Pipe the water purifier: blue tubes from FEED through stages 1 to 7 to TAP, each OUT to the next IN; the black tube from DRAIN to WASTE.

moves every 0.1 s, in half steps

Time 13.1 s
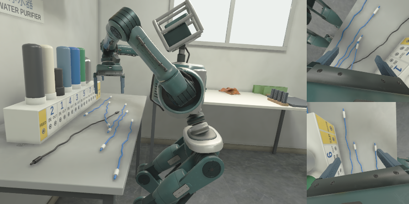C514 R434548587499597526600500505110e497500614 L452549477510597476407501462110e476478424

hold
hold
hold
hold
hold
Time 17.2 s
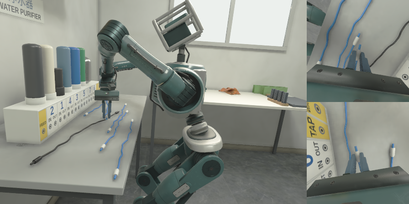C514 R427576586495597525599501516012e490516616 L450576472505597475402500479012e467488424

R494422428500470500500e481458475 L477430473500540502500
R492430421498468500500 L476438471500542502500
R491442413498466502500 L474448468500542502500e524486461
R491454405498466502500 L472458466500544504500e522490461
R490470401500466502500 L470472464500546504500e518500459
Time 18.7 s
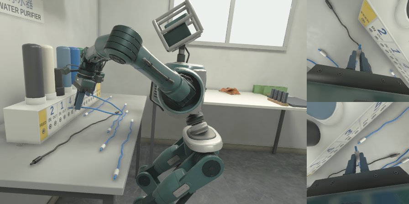C514 R419558506474596507544505590012e462500573 L426561444477597491448495585012e481496389

R490510393498464500500 L468510462502546502500e516526467
R490520393498464500500 L468522462502546502500
R492532397498464502500 L468532464500546500500
R493546403496464502500 L470544466500546500500
R493554409498468502500 L472552468500542502500
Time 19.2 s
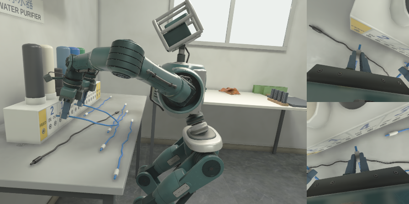C514 R417566479474596496512507599012e456507553 L418569434476597503487494599012e484505381

R493560419498476500500 L476560471500532502500
R494560428498482500500 L477560475500524500500
R495548448498490500500 L483548483500514500500
R498532466 L491532489
R499514484500498502500 L496516496e500500500
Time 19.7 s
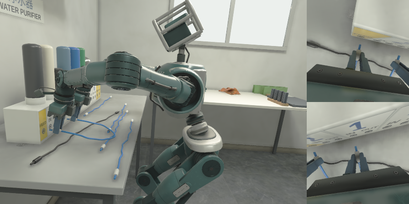C514 R416579464474596493501508600012e454516539 L414582429477597507503493600012e483513378

R500504496
R500500500500500500500 L500498500
hold
hold
R486502503 L492502500
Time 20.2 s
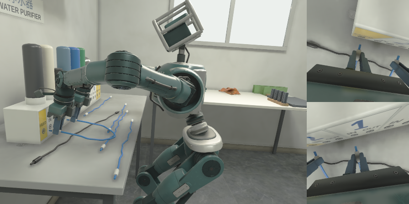C514 R415579464474596493500508600012e454517538 L413582429476597507502493600012e483512378

R472504504 L482504499498502500500
R466506504 L478506499
R470504502 L480504499498502500500
R476502501 L482502499
R482500501 L482500499
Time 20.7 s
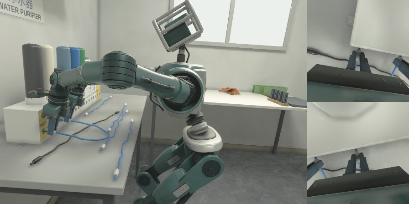C514 R408580465474596493501508600012e454519536 L409583429477597506504495600012e480513381

R484500501500500502500 L482500501
R482502501 L482500501500500502500
L484502501
hold
R488502499
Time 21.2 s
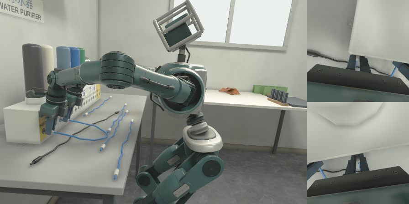C514 R406580465474596493501508600012e454520535 L407583429477597506504495600012e478513382

hold
R488502499
R478502501498500506500 L480504501500500504500
R466504500 L470504502500500506500
R456504500500500508500 L462506502502500506500
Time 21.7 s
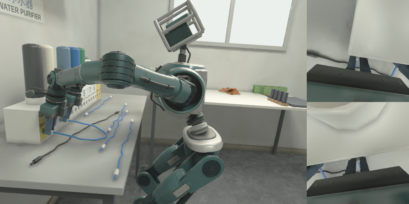C514 R405580465474596493501507600012e454521534 L406583429477597505503496600012e477513383

R450504501 L454506501502500506500
R452504501497500510500 L454506501
R458504500
hold
hold
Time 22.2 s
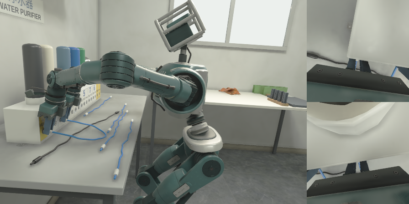C514 R404580465474596494501507600012e454522532 L405582429475597504503496600012e476513384

R482502501496500504500 L484504501502502500500
R500500500496500500500 L502502500502502496500
R504500500 L506500500502502494500
hold
R502500502 L504500502
hold
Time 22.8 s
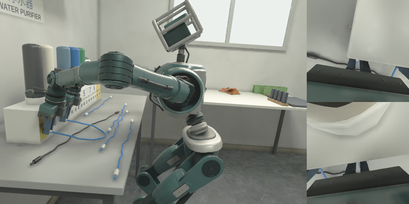C514 R404580465474596492501508600012e454520535 L405582429474597504503496600012e477513382

hold
R498502502 L488500501502502498500e494496508
R496504502500500498500 L474498501502500504500
R494504500 L466498500504500506500
L460498500
